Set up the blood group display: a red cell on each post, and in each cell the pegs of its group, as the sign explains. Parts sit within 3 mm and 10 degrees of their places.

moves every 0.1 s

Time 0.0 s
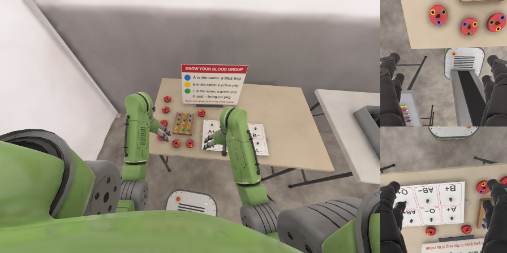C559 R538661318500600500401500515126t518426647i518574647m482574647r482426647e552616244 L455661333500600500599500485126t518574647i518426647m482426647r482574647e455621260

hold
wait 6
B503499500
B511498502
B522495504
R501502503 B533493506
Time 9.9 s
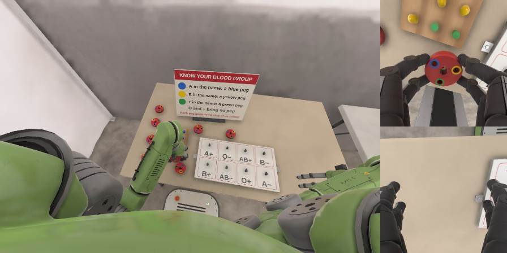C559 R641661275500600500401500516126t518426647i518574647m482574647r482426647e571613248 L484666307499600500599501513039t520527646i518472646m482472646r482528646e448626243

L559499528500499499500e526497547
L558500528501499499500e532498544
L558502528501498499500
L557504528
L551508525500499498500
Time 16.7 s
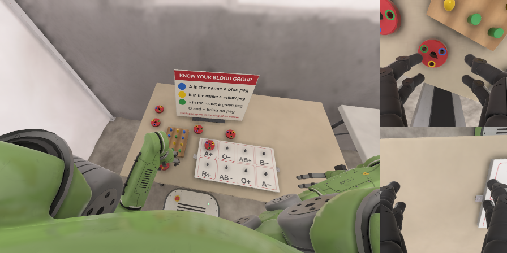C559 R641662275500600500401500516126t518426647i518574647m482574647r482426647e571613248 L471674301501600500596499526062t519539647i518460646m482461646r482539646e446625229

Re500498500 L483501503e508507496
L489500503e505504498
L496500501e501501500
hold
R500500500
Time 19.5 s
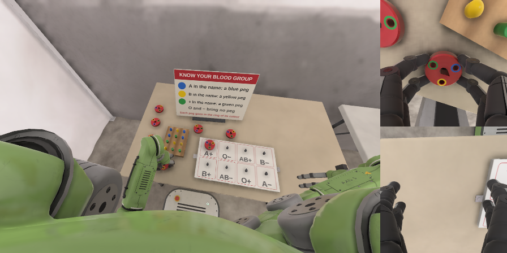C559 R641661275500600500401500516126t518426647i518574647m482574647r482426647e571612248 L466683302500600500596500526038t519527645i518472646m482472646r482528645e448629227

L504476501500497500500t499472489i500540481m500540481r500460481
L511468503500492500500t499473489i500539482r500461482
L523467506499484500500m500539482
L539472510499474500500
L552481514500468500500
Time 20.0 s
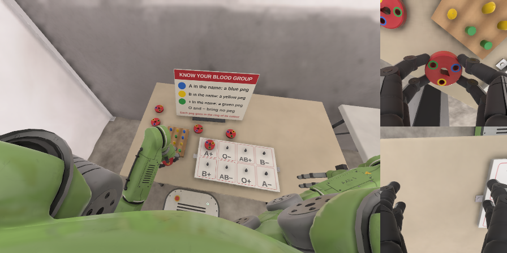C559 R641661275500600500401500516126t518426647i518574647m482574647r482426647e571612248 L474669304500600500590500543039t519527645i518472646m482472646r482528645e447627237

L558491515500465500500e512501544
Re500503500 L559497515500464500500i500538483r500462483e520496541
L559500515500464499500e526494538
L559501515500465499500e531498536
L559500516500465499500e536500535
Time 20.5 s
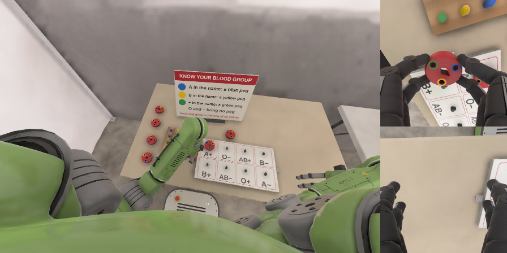C559 R641663275500600500401500516126t518426647i518574647m482574647r482426647e571614248 L507667313499600500540501591039t519527645i518472646m482472646r482528645e458627259

L559501516500464499500e539499533
L559501516501464498500
L558501515501465498500
L558503515501465499500
L552508515500469499500
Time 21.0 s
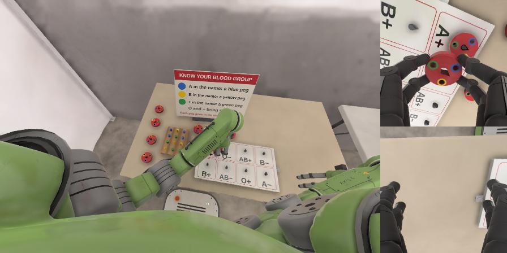C559 R641662275500600500401500516126t518426647i518574647m482574647r482426647e571613248 L539667321499600500476500597039t519527645i518472646m482472646r482528645e481625276

L543514512500476498500
L529518509501485498500
L515519505501492499500
L506516502
Lt499474490i501538483m501538483r501462483
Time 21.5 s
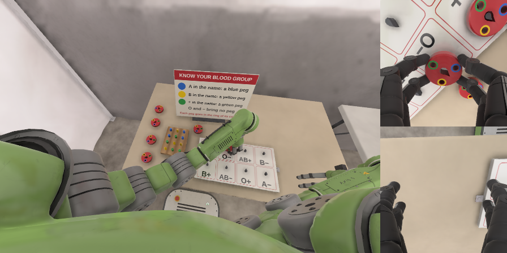C559 R641662275500600500401500516126t518426647i518574647m482574647r482426647e571613247 L553675324499600500452500588039t519527645i518472646m482472646r482528645e492625281

L499502501
hold
L499501500500500499500
hold
hold
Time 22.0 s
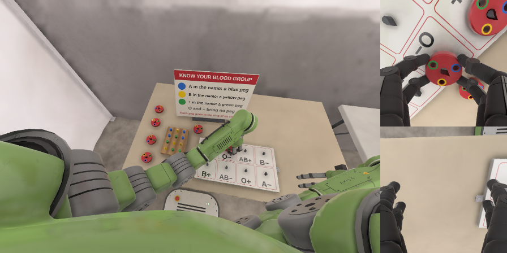C559 R641662275500600500401500516126t518426647i518574647m482574647r482426647e571613248 L554676325500600500452500588039t519527645i518472646m482472646r482528645e491626281

L499504500500501500500
L498509500
L498510500500501500500
L499508500
L500507499
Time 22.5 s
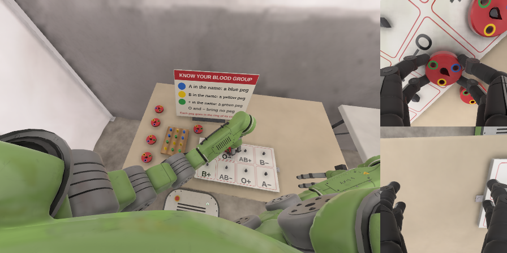C559 R641662275500600500401500516126t518426647i518574647m482574647r482426647e571613247 L553679325500600500453500588039t519527645i518472646m482472646r482528645e491627281

L500507499
hold
L499502499
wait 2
Lt499486496i501521494m501521494r501479494
Lt500499500i500501500m500501500r500499500
Lt500501500i500499500m500499500r500501500
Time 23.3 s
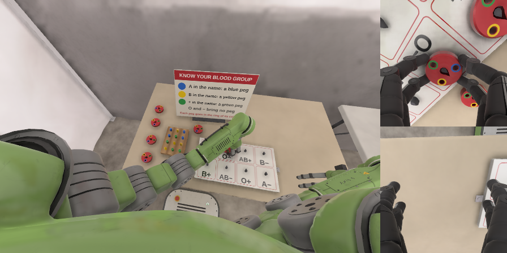C559 R641662275500600500401500516126t518426647i518574647m482574647r482426647e571613248 L553681325500600500453500588041t519528646i518471646m482471646r482529646e491627281

Lt500501500i500499500m500499500r500501500
Lt500501500i500499500m500499500r500501500
Lt500502500i500498500m500498500r500502500
Lt500509500i500491500m500491500r500508500
Lt499511500i500491500m500490500r500510500
Lt499507501i500494501m500493501r500507501
Lt499502501r500502501
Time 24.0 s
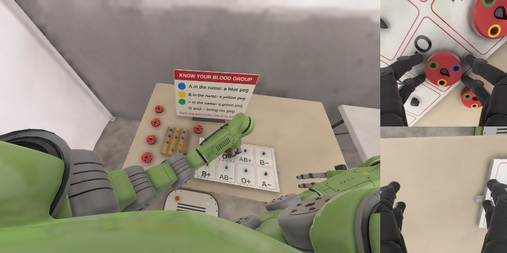C559 R641662275500600500401500516126t518426647i518574647m482574647r482426647e571613248 L553681325500600500453500588062t519540646i518462646m482461646r482539646e491627281

L500494500
L500485500
L493475503m500501500
L482469507
L467472513
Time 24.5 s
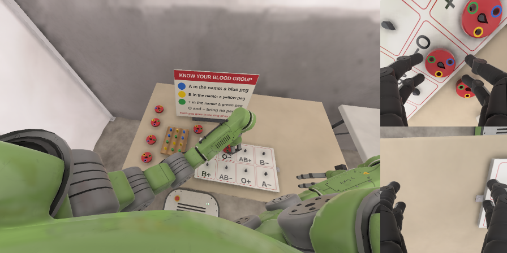C559 R641662275500600500401500516126t518426647i518574647m482574647r482426647e571613248 L550672326500600500453500588062t518539647i518461647m482461647r482539647e489626281

L452481519
L442491523
L438497525
L438500526
L438501525
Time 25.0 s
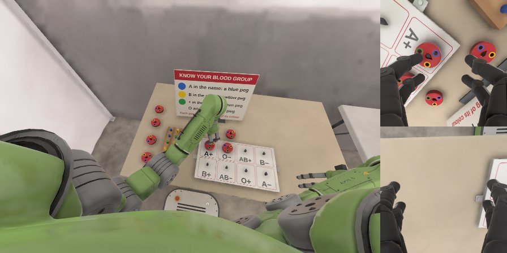C559 R641662275500600500401500516126t518426647i518574647m482574647r482426647e571613248 L525666336501600500453501588062t518539647i518461647m482461647r482539647e475626281

L438501525
L438501525
L437501525
L437501525
L438500525
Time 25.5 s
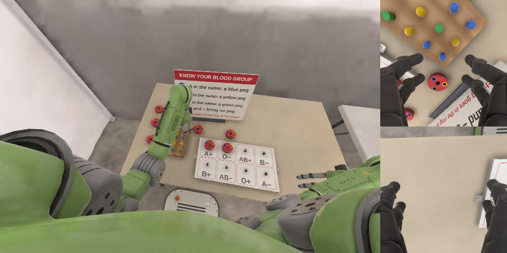C559 R641662275500600500401500516126t518426647i518574647m482574647r482426647e571613248 L489666351501600499453501588062t518539647i518461647m482461647r482539647e464626282

L438500525
L438501525
L439503525
L443506523
L450511520
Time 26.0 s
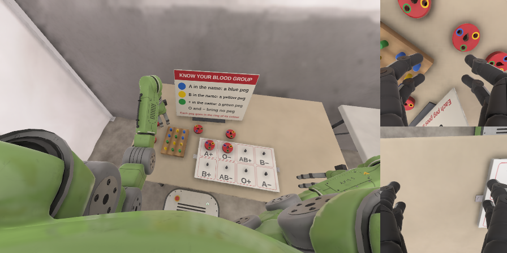C559 R641662275500600500401500516126t518426647i518574647m482574647r482426647e571613247 L458667364501600499453501588062t518539647i518461647m482461647r482539647e456623290

L463515514
L478518508
L490515504
hold
hold
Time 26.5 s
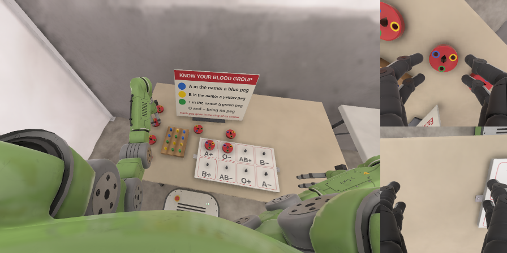C559 R641662275500600500401500516126t518426647i518574647m482574647r482426647e571613247 L447674368500600499453501588062t518539647i518461647m482461647r482539647e452625293

hold
L500509499
L500517499
L500520499
L500518500501500500500
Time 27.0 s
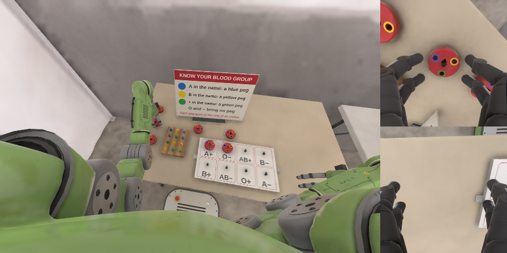C559 R641662275500600500401500516126t518426647i518574647m482574647r482426647e571613247 L447679368500600499453501588062t518539647i518461647m482461647r482539647e452627292

L500515500
L500511499
L499506499
hold
hold
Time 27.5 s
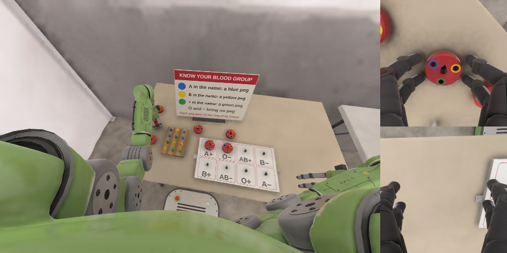C559 R641662275500600500401500516126t518426647i518574647m482574647r482426647e571613247 L447685368500600500453500588062t518539647i518461647m482461647r482539647e452628292

hold
Lt500494500i500506500m500506500r500494500
Lt500489500i500511500m500511500r500489500
Lt500488500i500512500m500512500r500488500
Lt500491498i500514497m500514497r500486497
Lt500479492i500531488m500532488r500469488
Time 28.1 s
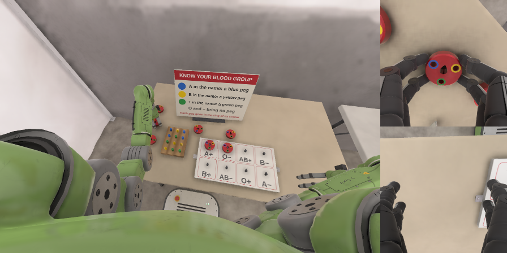C559 R641662275500600500401500516126t518426647i518574647m482574647r482426647e571613247 L447685368500600500453500588042t518529646i518471647m482471647r482529647e452628292

Lt500467485i500546476m500546476r500454476
L500494499t500469487i500543479m500543479r500457479
L500484499t500472489i500541481m500541481r500459481
L505473496500505500500t499473490i500540482m500540482r500461482
L512464489500512500500t499474490i500538483m500539483r500462483
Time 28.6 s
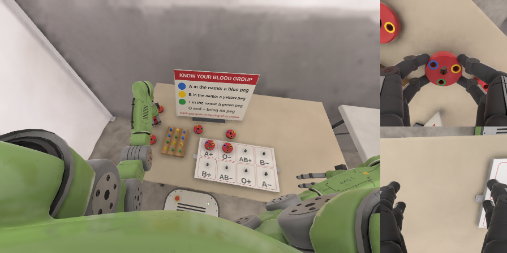C559 R641662275500600500401500516126t518426647i518574647m482574647r482426647e571613247 L447678368500600500456500590039t519527645i518472646m482472646r482528646e453627291

L524465478500520500500t499475490m500538483
L537473466499530500500t499475491i500537484m500537484r500463484
L547485458499537500500
L550494456499539500500
Re500501500 L551499455499539500500r500464484e507495463
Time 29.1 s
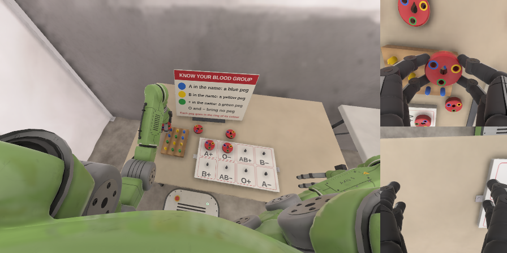C559 R641662275500600500401500516126t518426647i518574647m482574647r482426647e571613248 L470666349499600501516499599039t519527646i518472646m482472646r482528646e458624277

L551501455499539500500t499476491
L551501454499539499500
L551502454499539499500
L551501454499540499500
L551501454499540500500
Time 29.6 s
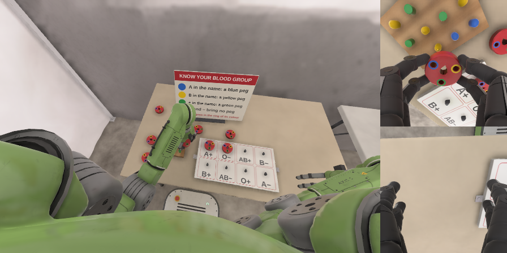C559 R641663275500600500401500516126t518426647i518574647m482574647r482426647e571615248 L495667327500600501572500569039t519527645i518472646m482472646r482528646e458623262

L550502455499539500500
L550503455499539499500
L546508458499535499500
L540514464499529499500
L529519473499520499500
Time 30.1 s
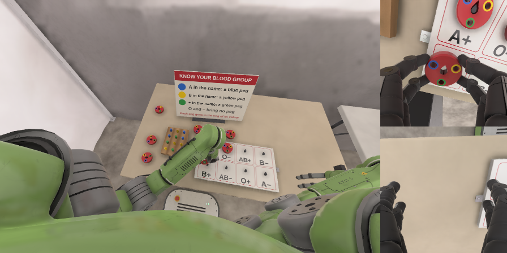C559 R641663275500600500401500516126t518426647i518574647m482574647r482426647e571615248 L521671304499600501600501508039t519527645i518472646m482472646r482528646e460624260

L517521484499510499500
L508517493499504499500
L502509497
hold
L499501499
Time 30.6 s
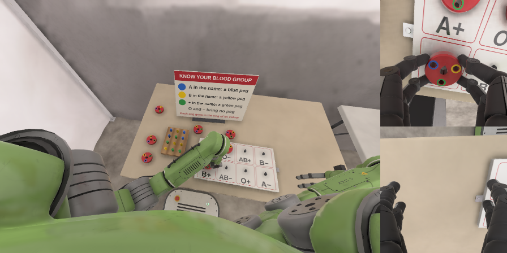C559 R641663275500600500401500516126t518426647i518574647m482574647r482426647e571615248 L524677301500600500600500502039t519527645i518472646m482472646r482528646e461626260

hold
hold
L500505500
L499510500500501500500
L499510500
L499509500
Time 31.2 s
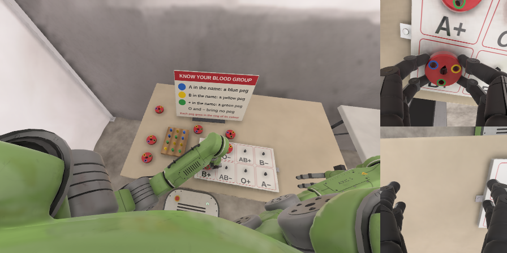C559 R641663275500600500401500516126t518426647i518574647m482574647r482426647e571615248 L524680301500600500600500501039t519527645i518472646m482472646r482528646e461627259

L500508500
L500507500
hold
hold
hold
hold
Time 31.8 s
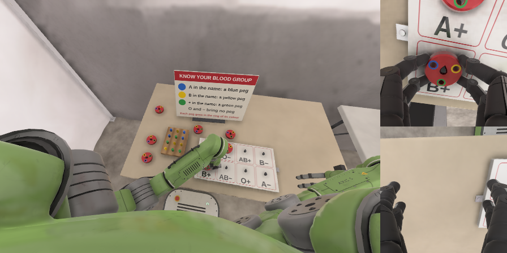C559 R641663275500600500401500516126t518426647i518574647m482574647r482426647e571615248 L524682302500600500600500501040t519528646i518472646m482471646r482528646e461628259

Lt500481494i501529490m501529490r501471490
Lt500493499i500510498m500510498r500490498
Lt500501500i500499500m500499500r500501500
Lt500501500i500499500m500499500r500501500
Lt500502500i500499500m500499500r500501500
Lt500502500i500499500m500499500r500501500
Lt500506500i500495500m500494500r500506500
Lt499510500i500490500m500490500r500510500
L500501500t499507500m500492500
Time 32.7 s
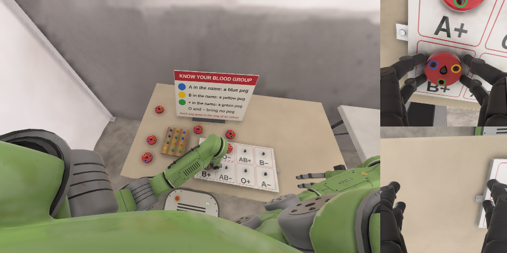C559 R641663275500600500401500516126t518426647i518574647m482574647r482426647e571615248 L524682302500600500600500501058t519537646i518463647m482463647r482537646e461628259

Li500495500m500496500r500504500
L499499500i500499500
L499490500
L498480501
L489473508
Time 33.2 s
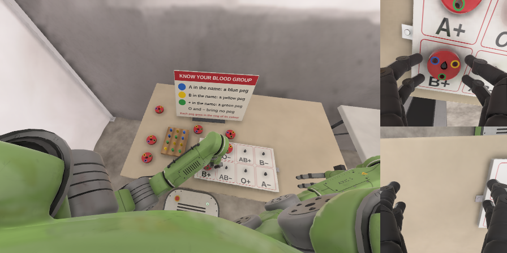C559 R641663275500600500401500516126t518426647i518574647m482574647r482426647e571615248 L524677302500600500600500501062t518539646i518461646m482461646r482539646e461627260

L477472517500501500500
L463482528
L453494537500501500500
L449502541500502500500
L449506542500502501500
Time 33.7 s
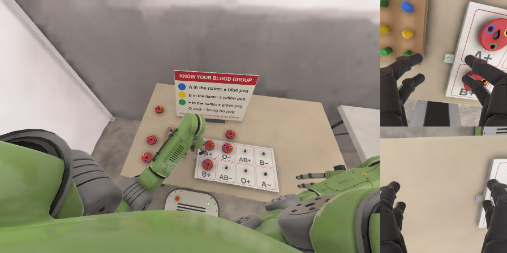C559 R641663275500600500401500516126t518426647i518574647m482574647r482426647e571615248 L505670317501600499600499499062t518539646i518461646m482461646r482539646e457622258

L451507545501502501500
L453505547
L455503550501500501500
L457501552501498501500
L460499555501496501500
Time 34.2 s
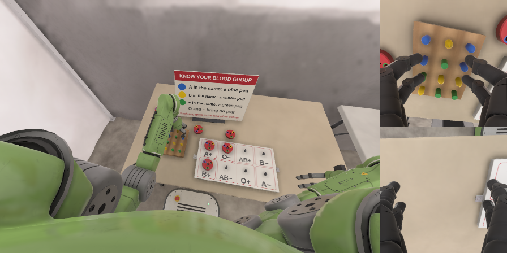C559 R641663275500600500401500516126t518426647i518574647m482574647r482426647e571615248 L478672345501600499600499500062t518539646i518461646m482461646r482539646e459621270

L463497556501495501500
L466496555501495501500
L469495553501496501500
L473495547501496501500
L477496541501496501500
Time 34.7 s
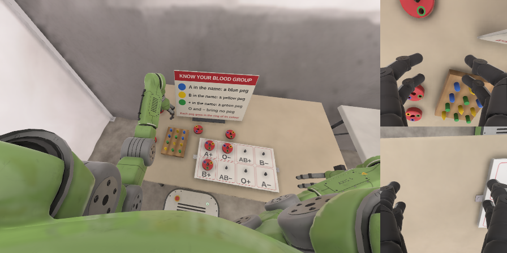C559 R641663275500600500401500516126t518426647i518574647m482574647r482426647e571615247 L461670372500600499600500508062t518539646i518461646m482461646r482539646e458615294

L479497538501496500500
L479499538501497500500
L478503540502497500500
L479508538502497500500
L485513528
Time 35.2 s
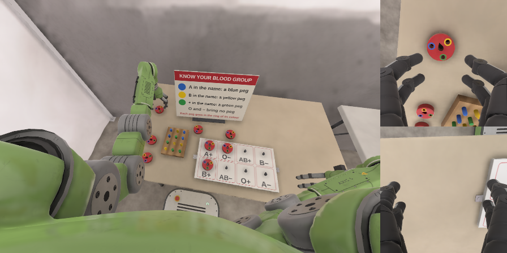C559 R641663275500600500401500516126t518426647i518574647m482574647r482426647e571615247 L450672392501600499599500514062t518539646i518461646m482461646r482539646e453607314

L492516515501499501500
L497511506
hold
hold
hold
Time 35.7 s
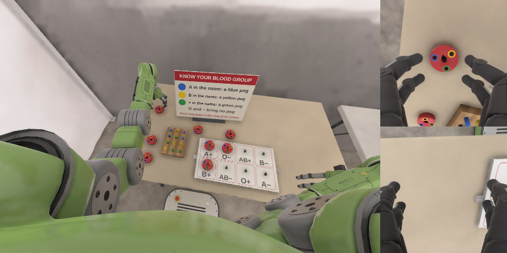C559 R641663275500600500401500516126t518426647i518574647m482574647r482426647e571615247 L449675394500600499599500514062t518539646i518461646m482461646r482539646e452606318

L501509499
L501517499
L500520499
L500517500
L500515499
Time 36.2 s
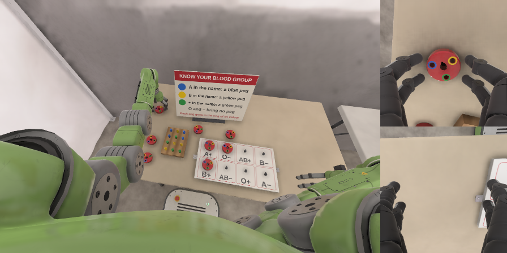C559 R641663275500600500401500516126t518426647i518574647m482574647r482426647e571615247 L449684394500600500599500514062t518539646i518461646m482461646r482539646e452608319

L500511499
L500507499
hold
hold
L499499499
hold
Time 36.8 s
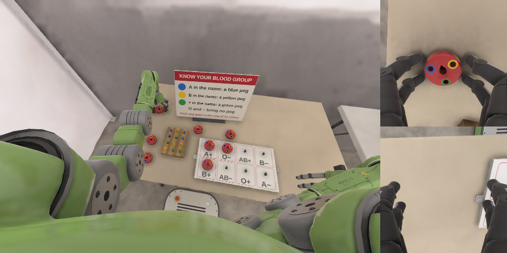C559 R641663275500600500401500516126t518426647i518574647m482574647r482426647e571615247 L449686394500600500599500514062t518539646i518461646m482461646r482539646e452609319

Lt500497500i500503500m500503500r500497500
L500500499t500492500i500508500m500508500r500492500
Lt500488500i500512500m500512500r500488500
Lt500497500i500505499m500505499r500495499
Lt500486496i500522494m500522494r500478494
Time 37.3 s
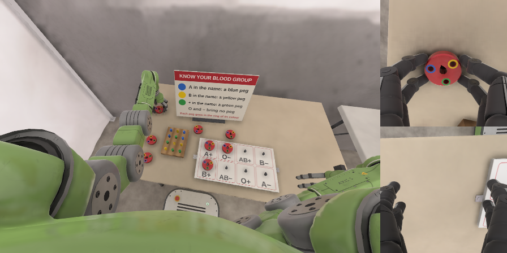C559 R641663275500600500401500516126t518426647i518574647m482574647r482426647e571615247 L449686394500600500599500514045t518530646i518469647m482469647r482530646e452609319

Lt500473490i500539484m500539484r500462484
L500498499t500464484i500548474m500549474r500451474
L500489499i500547475m500547475
L501478498t500467485i500546476m500545476r500453475
L505467490500498499500t500469486i500544477m500544477r500455477
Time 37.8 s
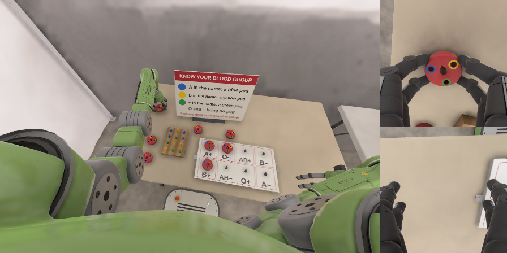C559 R641663275500600500401500516126t518426647i518574647m482574647r482426647e571615247 L449683394500600500599500514039t519527645i518472645m482472645r482528645e453608318

L511461481500497499500t499470487i500543478m500543478r500457478
L519467470500496500500t499471488i500543479m500542479r500457479
L524477463500496500500i500542480m500542480r500458480
L524488462499496500500
L521494466499496500500m500541480
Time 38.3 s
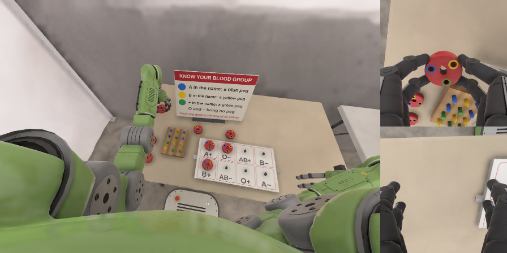C559 R641663275500600500401500516126t518426647i518574647m482574647r482426647e571615248 L459667380500600501598499521039t519527645i518472645m482472645r482528645e456612302

L520497469499497500500
L521499469498497500500
L527499465498496500500
L535499461499495500500t499472489i500541481m500541481
L543499458500496500500
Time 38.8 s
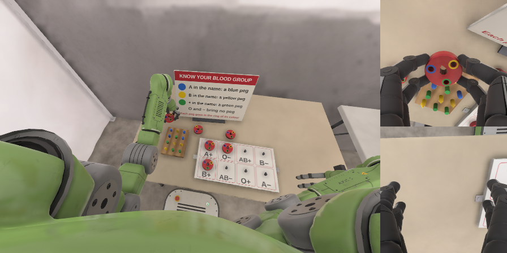C559 R641663275500600500401500516126t518426647i518574647m482574647r482426647e571615247 L473665362500600501596500527039t519527645i518472645m482472645r482528645e460617287

L550500459
L556501462499504499500
L559501467499510499500
L561502471499514499500
L563502474499515500500
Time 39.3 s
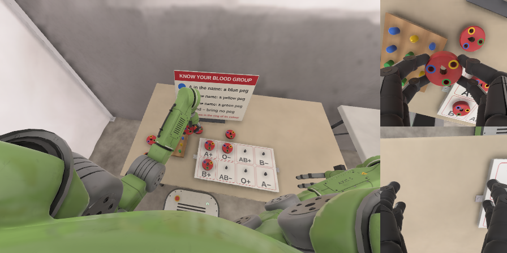C559 R641663275500600500401500516126t518426647i518574647m482574647r482426647e571615248 L499665345500600501598500520039t519527645i518472645m482472645r482528645e467619277

L564502477499515500500
L565502479499515499500i501541481m501541481r501459481
L565503480500515499500
L565503481500515499500
L565502481500515498500
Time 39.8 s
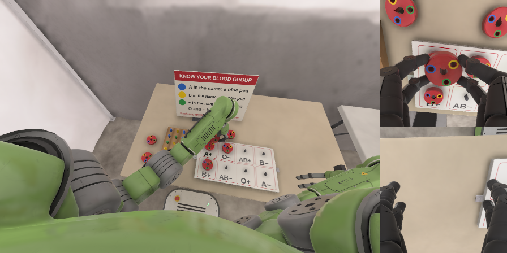C559 R641663275500600500401500516126t518426647i518574647m482574647r482426647e571615247 L533666333499600500600501493039t519527645i518472645m482472645r482528645e482617281

L565502480500515498500
L564503480500515499500
L563505481500514499500
L555511484500512498500
L545517486500509498500
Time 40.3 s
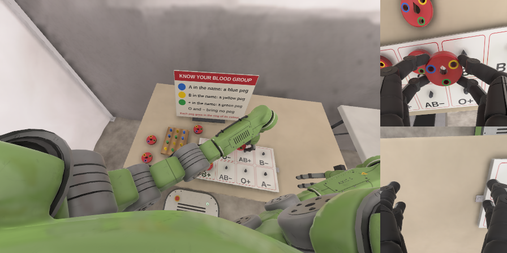C559 R641663275500600500401500516126t518426647i518574647m482574647r482426647e571615247 L567668324499600500594501467039t519527645i518472645m482472645r482528645e504610284

L529520491500506498500
L515519495
L505512498
hold
hold
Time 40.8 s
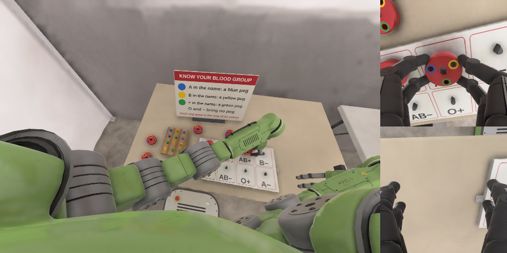C559 R641663275500600500401500516126t518426647i518574647m482574647r482426647e571615247 L578677321500600500592500460039t519527645i518472645m482472645r482528645e510609285

hold
hold
L499506500i501541481m501541481r501459480
L499510500i501541481m501541481r501459480
L498510500i501541481m501541481r501459480
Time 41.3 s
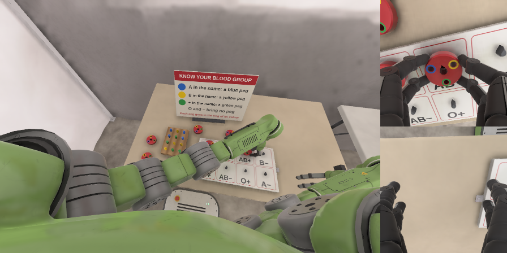C559 R641663275500600500401500516126t518426647i518574647m482574647r482426647e571615247 L578679321500600500592499460039t519527645i518472645m482472645r482528645e510609285

L499508499i501541481m501541481r501459480
L499508499i501541481m501541481r501459480
L499507499i501541481m501541481r501459480
Li501541481m501541481r501459480
L500501500i501541481m501541481r501459480
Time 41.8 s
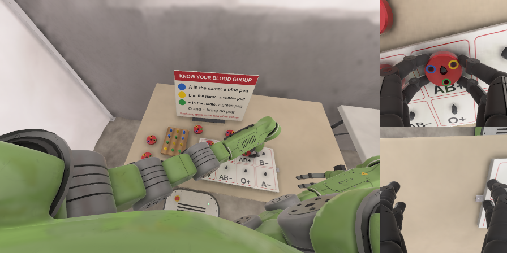C559 R641663275500600500401500516126t518426647i518574647m482574647r482426647e571615248 L578682321501600500592499461039t519527645i518472645m482472645r482528645e510610285

Li502541481m502541481r502459480
Li502541481m502541481r502459480
Lt499478493i501532488m501532488r501468488
Lt500492498i500512497m500512497r500488497
Lt500501500i500500501m500500501r500500501
Lt500501500i500499500m500499500r500501500
Lt500501500i500499500m500499500r500501500
Lt500502500i500499500m500499500r500502500
Lt500506500i500495500m500495500r500506500
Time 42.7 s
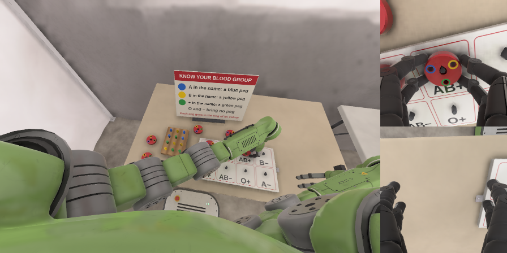C559 R641663275500600500401500516126t518426647i518574647m482574647r482426647e571615248 L578682321501600500592499460045t519530645i518469646m482469646r482530646e510610285

Lt500510500i500492500m500491500r500509500
Lt500507501i500492500m500490500
Li500495500m500491500
L499499499i500498501m500494501r500501501
L499490499m500496501
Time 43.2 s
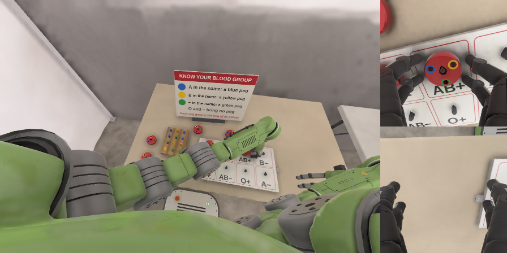C559 R641663275500600500401500516126t518426647i518574647m482574647r482426647e571615248 L578682321500600500592499460062t519539646i518461646m482458646r482539646e510610285

L498478500m500501500
L491466504m500503500
L481462509500499501500m500504500
L465467518500498501500
L450477526500497501500
